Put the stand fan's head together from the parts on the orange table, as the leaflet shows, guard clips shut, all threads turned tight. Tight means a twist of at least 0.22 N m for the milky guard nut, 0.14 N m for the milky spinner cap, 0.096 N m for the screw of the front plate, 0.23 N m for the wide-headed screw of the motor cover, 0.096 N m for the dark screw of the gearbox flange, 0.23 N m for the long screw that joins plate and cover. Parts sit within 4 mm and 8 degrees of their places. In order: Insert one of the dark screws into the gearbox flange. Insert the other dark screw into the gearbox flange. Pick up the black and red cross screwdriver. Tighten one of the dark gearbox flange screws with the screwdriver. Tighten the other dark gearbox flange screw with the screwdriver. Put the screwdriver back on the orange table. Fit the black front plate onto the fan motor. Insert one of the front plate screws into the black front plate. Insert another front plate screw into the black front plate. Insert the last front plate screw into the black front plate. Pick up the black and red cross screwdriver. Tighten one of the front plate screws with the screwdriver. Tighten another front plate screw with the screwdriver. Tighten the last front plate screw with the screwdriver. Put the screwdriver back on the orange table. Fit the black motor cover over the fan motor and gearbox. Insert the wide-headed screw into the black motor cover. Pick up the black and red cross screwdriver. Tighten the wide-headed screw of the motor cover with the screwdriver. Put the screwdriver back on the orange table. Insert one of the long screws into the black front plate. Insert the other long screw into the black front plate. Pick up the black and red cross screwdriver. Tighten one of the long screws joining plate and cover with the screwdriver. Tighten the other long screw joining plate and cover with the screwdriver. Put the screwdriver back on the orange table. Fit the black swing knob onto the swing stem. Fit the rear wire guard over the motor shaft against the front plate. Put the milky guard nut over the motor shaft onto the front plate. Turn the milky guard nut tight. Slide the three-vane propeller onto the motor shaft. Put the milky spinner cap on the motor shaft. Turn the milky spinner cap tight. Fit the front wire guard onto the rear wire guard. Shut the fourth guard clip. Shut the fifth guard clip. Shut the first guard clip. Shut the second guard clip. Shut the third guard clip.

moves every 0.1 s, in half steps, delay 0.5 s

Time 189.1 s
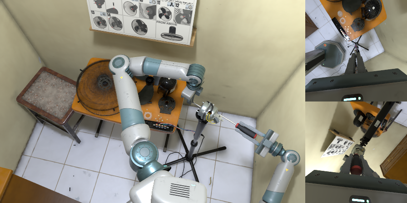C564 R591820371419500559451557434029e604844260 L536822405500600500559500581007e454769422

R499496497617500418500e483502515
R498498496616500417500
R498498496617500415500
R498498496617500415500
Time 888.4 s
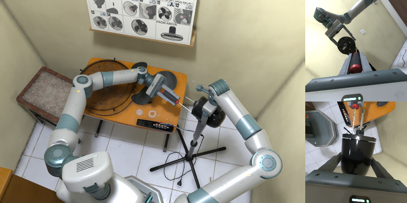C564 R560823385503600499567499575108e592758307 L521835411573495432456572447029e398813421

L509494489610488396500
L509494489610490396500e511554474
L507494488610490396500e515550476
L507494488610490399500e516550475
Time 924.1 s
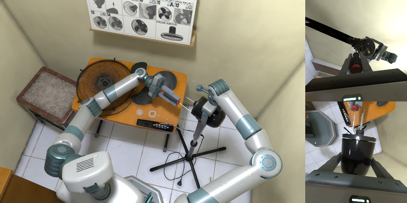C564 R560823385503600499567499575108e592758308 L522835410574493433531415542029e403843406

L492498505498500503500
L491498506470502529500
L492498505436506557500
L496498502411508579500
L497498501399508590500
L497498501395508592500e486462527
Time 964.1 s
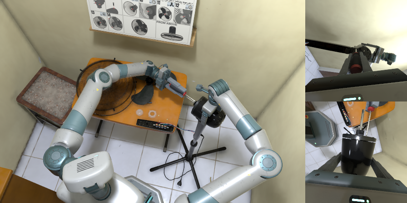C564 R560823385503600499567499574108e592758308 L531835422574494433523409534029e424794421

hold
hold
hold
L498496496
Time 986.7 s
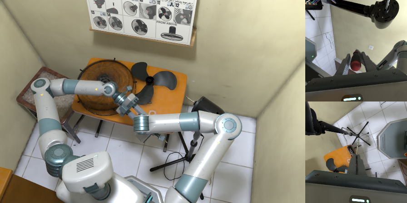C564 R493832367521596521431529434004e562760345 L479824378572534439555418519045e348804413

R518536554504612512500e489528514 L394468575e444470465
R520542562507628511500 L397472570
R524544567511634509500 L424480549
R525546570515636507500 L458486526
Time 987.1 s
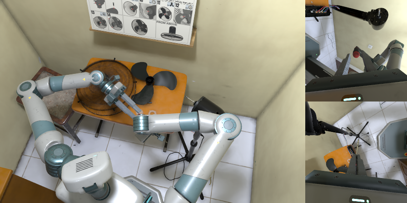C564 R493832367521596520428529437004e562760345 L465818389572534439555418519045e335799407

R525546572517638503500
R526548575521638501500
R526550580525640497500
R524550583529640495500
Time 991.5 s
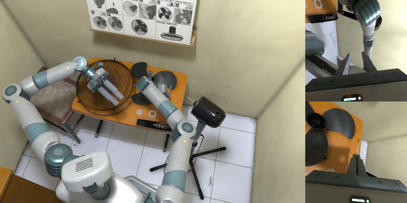C564 R511876442550584518586454478004e524818358 L447813402572534439555418519045e325794401

R502498497
hold
hold
R522516490501500506500e528504494
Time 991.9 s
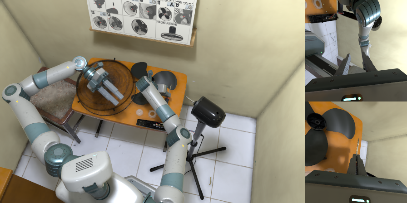C564 R511876442550584518586454478004e519827355 L447813402572534439555418519045e325794401

R544536483503502511500e560504483
R563552478505502515500e587504474
R567558476504502517500e591498472
R553560479504500517500e580496474
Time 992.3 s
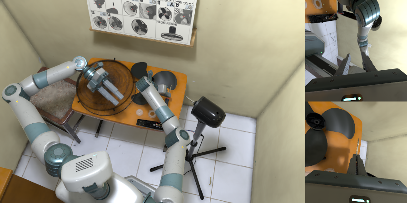C564 R511877442551584518585453478004e519828355 L447813402572534439555418519045e326794401

R538562484504500517500e560496479
R526562488502500515500e543496484
R517560492503500514500e531496489
R511542493501500510500
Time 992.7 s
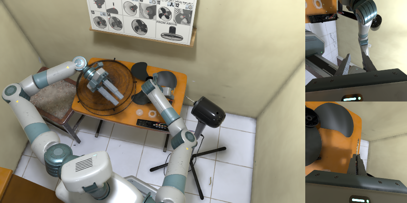C564 R519883439546587520588459476004e530829351 L448813402572534439555418519045e326794401

hold
hold
hold
R501498498
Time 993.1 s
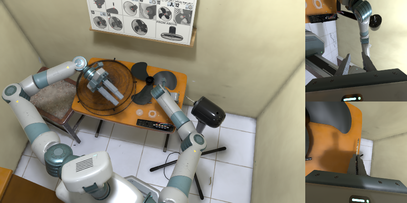C564 R524894438539590521591466475004e539829348 L447813402572534439555418519045e325794401

hold
hold
Re486518496
Re478534491
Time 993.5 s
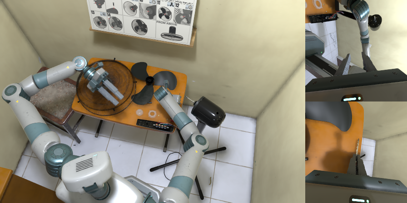C564 R525897437537591521592469475004e540829347 L447813402572534439555418519045e325794401

Re467550484
Re461554483
Re456554484
Re453550485
Re458540488
hold
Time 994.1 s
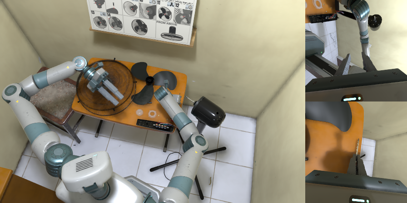C564 R525897438536591521592469475004e538833346 L447813402572534439555418519045e325794401

hold
R502498497
hold
hold
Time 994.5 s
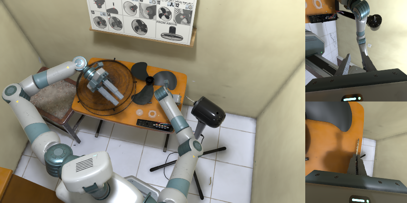C564 R525897438536591521592469475004e532841343 L447813402572534439555418519045e325794401

hold
R499502497
R499508497
R499514497502500501500e502494504
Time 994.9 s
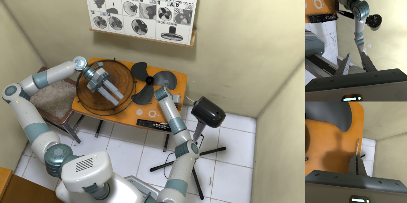C564 R525897437537590522592469475004e530842343 L447813402572534439555418519045e325794401

R501514498e507490504
hold
R501504498
hold
hold
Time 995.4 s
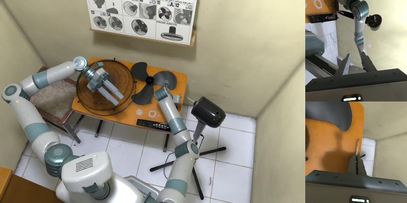C564 R525898437537591522592469475004e530843343 L447813402572534439555418519045e325794401

hold
R499496497500500500510
R499494497500500500508e504488509
hold
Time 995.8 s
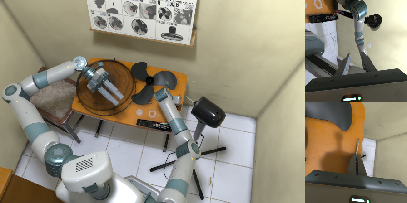C564 R525900437536590522592469475004e532842343 L447813402572534439555418519045e325794401

hold
hold
R501498498
hold
hold
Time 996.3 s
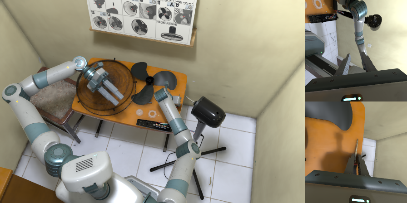C564 R525899437536590522592469475012e532841343 L447813402572534439555418519045e325794401

hold
R496476495499500494500e500480514
R489452491495500485500e500460526
R473422486490498470500e491430549
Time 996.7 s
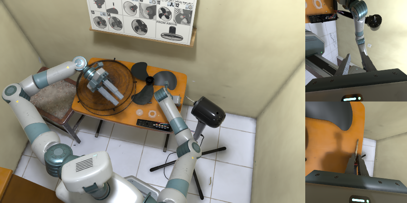C564 R525899437536590522592469475012e533840343 L447813402572534439555418519045e325794401

R456402480486498458500e469404568
R444386477483498452500e450382580
R438374478482498453500e435368582
R433362482482500472500e446352572
R429354486484502495500e458340563
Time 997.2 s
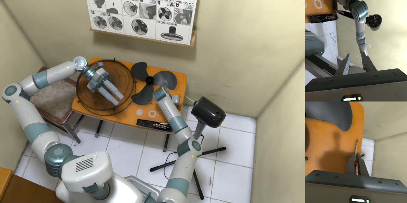C564 R523892436545587520589460477012e533836346 L448813402572534439555418519045e325794401

R424348490487504518500e479326548
R422346489490504531500e492324535 L506504499500500504495
R425342481497504538500e518318516 L523534517501494524500
R433340468507504542500 L542568535503488549494
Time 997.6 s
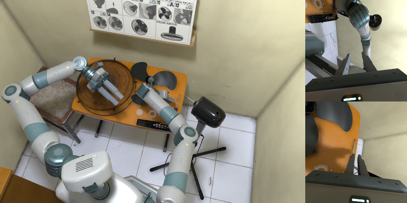C564 R514876434562577514579441482012e526817358 L447813402572534439555418519045e325794401

R448340451520504540500e576316472 L558594550505480567500
R461344433529504540500e600338454 L567604558507476575494
R472344424536500537500 L568608561509470576500
R478350418537494539504 L565608562509466576495
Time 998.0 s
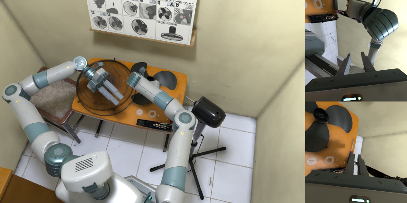C564 R502852433553584509584449483012e525790364 L448815403571536439557420519040e327794402

R492362434531474538500 L567606563512460576500
R505376451523452538505 L566604565513456574496
R519386462518430532500 L567604563517450572500e646468553
R528386463515418528506 L568602561519446571500e653468546
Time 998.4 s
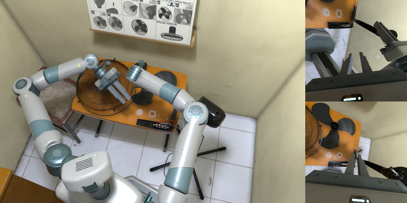C564 R495828425536591521592469477012e539764359 L458830411559562447580446525028e341793412

R535378456515412526500 L567598558521442568500
R540368443514410523504 L566596557526438564500
R545358431515414526500 L564594556528434560500
R546352423514418527500 L565592555533432556500
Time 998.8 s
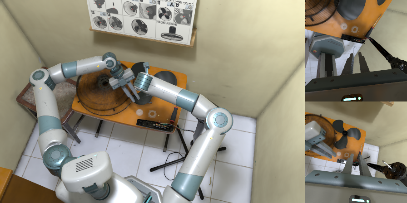C564 R495809416511591539599491494021e560757346 L468848421539584462588479542019e361789421

R544350414511424531500 L563594551538432549500
R543350409509426534500 L559596546537436542500
R540350405507430538500 L541600533530452531500
R537358407507436538500 L524598518520470517500
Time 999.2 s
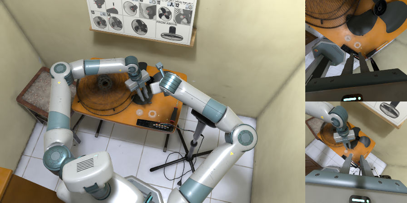C564 R501789409479588543592502540031e577758330 L479863431514597481574502568019e386786426

R525394430505452529500 L508574505
R512438458
L498516499
hold
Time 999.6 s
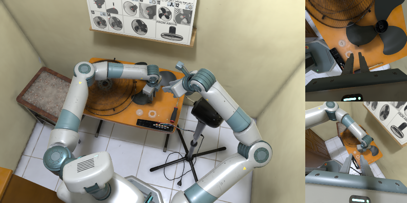C564 R508766395449579533567513573031e586761319 L488878439492600501546503589019e412788425

hold
hold
hold
hold
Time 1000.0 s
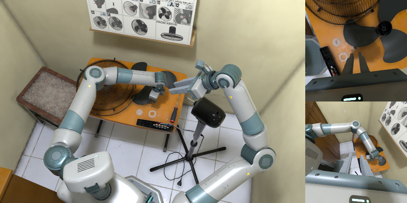C564 R511753387433571523549518585031e588762317 L489888440489599505540500592019e417793423

R496500500
L496496500
hold
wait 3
L496520500500494500500
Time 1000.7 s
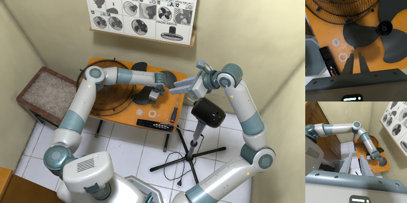C564 R511753387433571522548519586031e588762317 L489888440489599505540500592019e417793423

L492540502500488500500
L489556503500486500500
L489558503500488500500
L490554501500492500500
L490544501
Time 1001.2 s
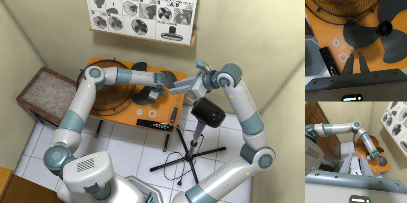C564 R511753387433571522548519586031e588762317 L489888440489599505540500592019e416793423

L489534503
L488520504
L489510503
hold
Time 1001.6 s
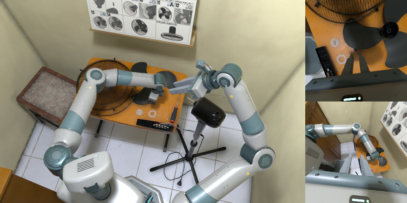C564 R511753387433571522548519586031e588762317 L488896440489599504534500594019e417799422

hold
hold
L498500499500500500494
hold
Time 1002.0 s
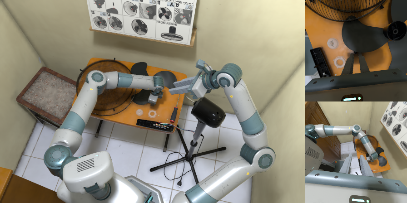C564 R511753387433571522548519586031e588762317 L486902441488599504533500595019e417802422

L498500499500500500496
hold
L498500499500500500497
hold
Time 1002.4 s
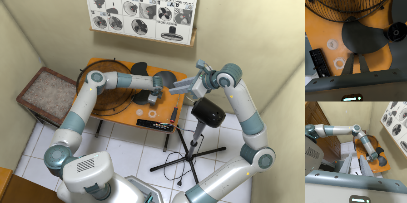C564 R511753387433571522548519586031e588762317 L486902441489599504533500595013e416802422

hold
hold
L509498494
L521496489
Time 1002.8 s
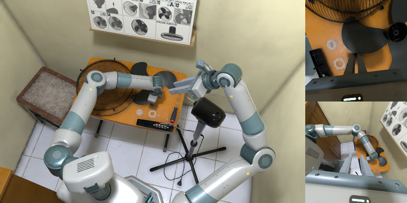C564 R511753387433571522548519586031e588762317 L486902441489599504533500594009e416802422

L538496484
L547492482
L547476482
L540458485
L531436489
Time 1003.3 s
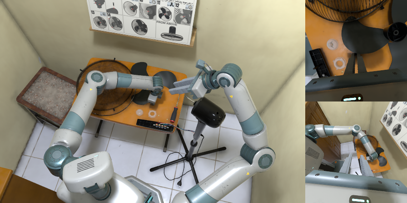C564 R511753387433571522548519586031e588762317 L487902441489599504533500595009e417802422

L521426492
L513440494
hold
hold
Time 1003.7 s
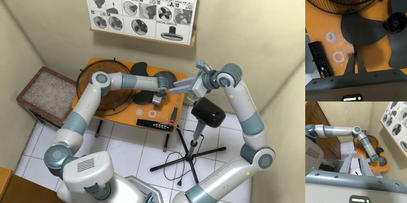C564 R511753387433571522548519586031e588762317 L494899438489599504533500595009e423801420

hold
hold
hold
L500456481493466496500e492478505
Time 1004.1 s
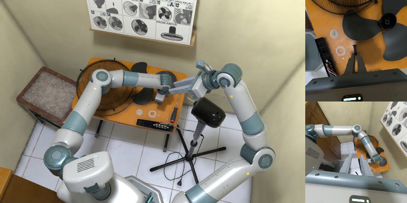C564 R511753387433571522548519586031e588762317 L497890437489599504533500595009e424796421

L499414464485432493500
L500376451479404492500
L497362444474392493500
L498356440472390496500
L498352440469390500500
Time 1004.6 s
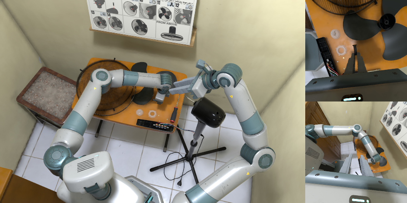C564 R511753387433571522548519586031e588762317 L497890437489599503532500595009e424795421

L499350438466390502500
L497348437462392507500
L496346439460394511500e452440505
L496344439457396513500
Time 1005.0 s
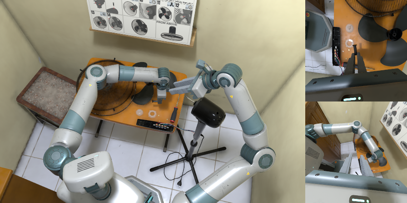C564 R511753387433571522548519586031e588762317 L497872430495599489484510598009e416786424

L495342436454398516500
L495340436450398520500
L494340437447402524500
L494338437444404526500
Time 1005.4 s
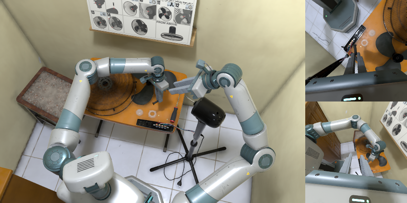C564 R511753387433571522548519586031e588762317 L497849421506596472432525569009e408777425

L491338438442408530500
L491336438438412532500
L491338438435416537500e455438486
L493338439432420538500e454438483
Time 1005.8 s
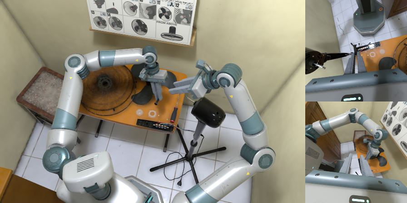C564 R511753387433571522548519586031e588762317 L496824411519588456405528515009e399767425

L497344441435428537500
L503354446439438533500
L516378456456456525500
L527408468473474514500
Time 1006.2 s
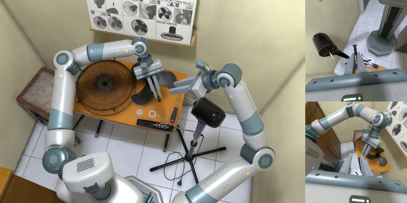C564 R511753387433571522548519586031e588762317 L495799402532576443409509460009e390758424

L527444479
hold
L506488494497500501500
hold
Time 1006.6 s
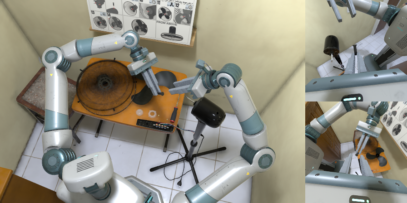C564 R511753387433571522548519586031e588762317 L495775393543562434432474431009e384748421

hold
L499498497
R497502498
R484512499
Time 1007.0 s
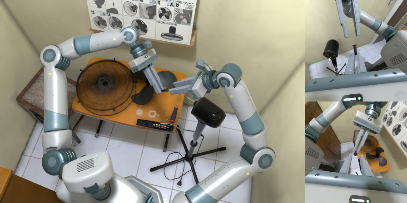C564 R511753387433571522548519586031e588762317 L499766390545558433439465429009e387745420

R471522501
R463530503
R464530506
R474524505
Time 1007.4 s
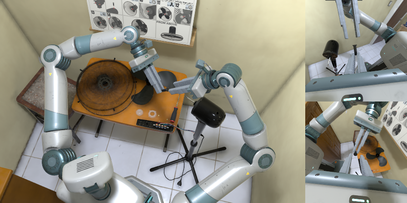C564 R511753387433571522548519586031e588762317 L499766390545558432439465429009e387745420

hold
hold
hold
R499498497
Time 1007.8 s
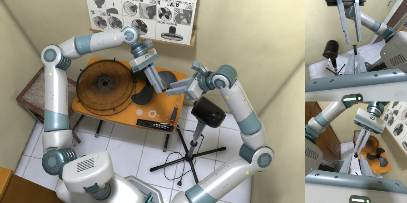C564 R506757387433571522548519585031e587764319 L499766390545558432439465429009e387745420

hold
hold
hold
hold
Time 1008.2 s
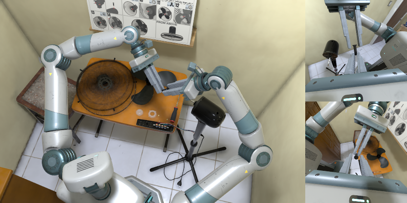C564 R504759388433571522548519586031e587765319 L499766390545558432439465429009e387745420

R502498497
hold
hold
R499498497
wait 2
R498498499502500501469
hold
R499498497
